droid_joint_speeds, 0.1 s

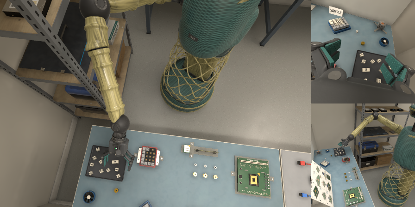R joints 113 10 45 84 59 20 81, 975 113 144, 66 38 -65, 47 -88 -3, 112. Torso joints 635. Base. Camera 874 268 1109, -26 -21 -94, -62 78 0

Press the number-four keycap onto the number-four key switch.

[-0.01, -0.03, -0.12, -0.07, -0.08, -0.04, 0.12, 0.00, -0.007, 0.000, 0.000, 0.00]
